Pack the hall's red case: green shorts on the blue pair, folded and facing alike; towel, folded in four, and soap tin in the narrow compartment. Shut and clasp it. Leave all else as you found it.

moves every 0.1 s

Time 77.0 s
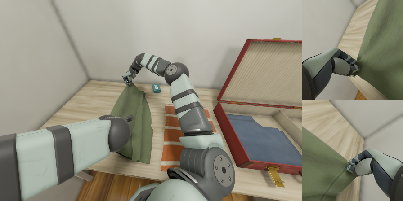C543 R462602398500600500407500537000t515532604i518546606m503543607r489539602e526546331 L454602297500600499585500448002t515469604i518454606m505457605r489461603e449517237 E457543

R500497498 L500497498
R500491498e497495501 L500492498e500494501
R500484498e497487501 L500484498e500486502
R500477498e497481501 L500478498e500480502
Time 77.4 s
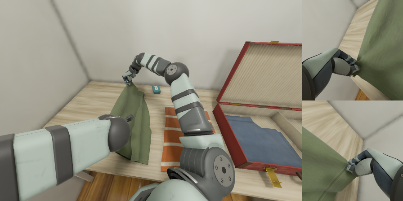C543 R462601397500600500407500537000t515532604i518546606m503543607r489539602e526546331 L454601297500600500585500448002t515469604i518454606m505457605r489461603e449517236 E457543

R501473498e497479500 L500474498e500478500
R501472499e496479500 L500473498e500478499
R500474499e496480500 L500474498e501478499
R500476498e497481500 L500477498e501479501
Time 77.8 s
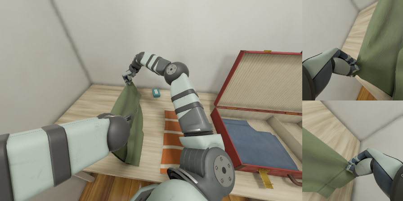C543 R462600398500600500407500537000t515532604i518546606m503543607r489539602e526547331 L454600297500600500585500448002t515469604i518454606m505457605r489461603e449518236 E457543

R500478498e498482501 L500480498e500480502
R501478498e497481501 L500479498e500480502
R501478499e497481501 L500478498e500480502
R500478498e497481501 L500478498e500480502
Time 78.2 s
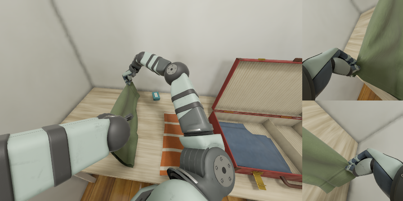C543 R462600398500600500407500537000t515532604i518546606m503543607r489539602e526547330 L454600297500600499585500448002t515469604i518454606m505457605r489461603e449518236 E457543

R500478498e497481501 L500479498e500480502
R500477498e497480500 L500477498e500479501
R500477498e497481500 L500478498e500480502
R500480498e497483501 L500480498e500481503
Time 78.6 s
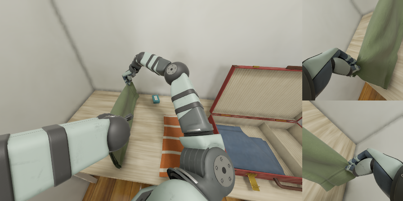C543 R462600397500600500407500537000t515532604i518546606m503543607r489539602e526546330 L454600297500600500585500448002t515469604i518454607m505457605r489461603e449518236 E457543

R501485498e498486502 L500486498e500484505
Re498493502
hold
hold
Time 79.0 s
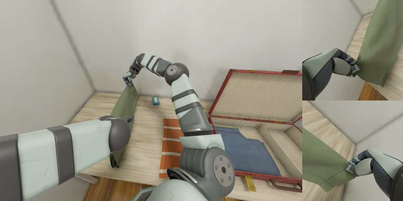C543 R462602397500600500407500537000t515532604i518546606m503543607r489539602e526546331 L454602297500600499585500448002t515469604i518454606m505457605r489461603e449517237 E457543

hold
hold
hold
hold
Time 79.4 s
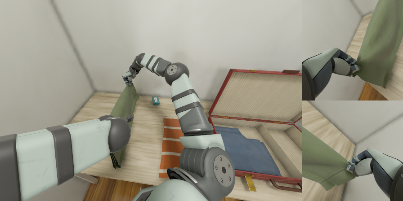C543 R462602397500600500407500537000t515532604i518546606m503543607r489539602e526546331 L454602297500600499585500448002t515469604i518454606m505457605r489461603e449517237 E457543

hold
hold
hold
R500498498
